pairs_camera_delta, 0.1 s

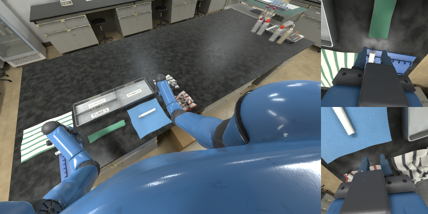R 1 -81 946, 0 51 86, -35 -80 48, 34. L -577 226 762, 1 51 86, 51 74 -44, 44. Base. Head -21 59. Camera 1625, 0 -51 -86

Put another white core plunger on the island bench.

R: position x=+0 y=+0 z=+0 | L: position x=-40 y=+19 z=-9 rotation rx=-0.1 ry=-0.3 rz=+0.2 | base forward=+0 left=+0 turn_left=+0.0
